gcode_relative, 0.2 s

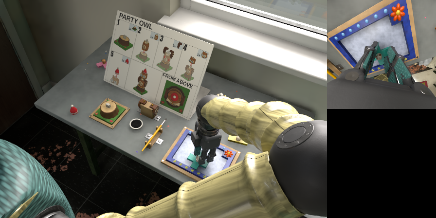R 572 -305 829, 0 0 -100, -65 -76 1, 27. Base. Camera 33 -471 1709, 56 33 -76, 51 -86 0

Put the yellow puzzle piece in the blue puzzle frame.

G91 G1 X11.6 Y-5.3 Z25.4 A0.0 B0.1 C1.0 S33.9
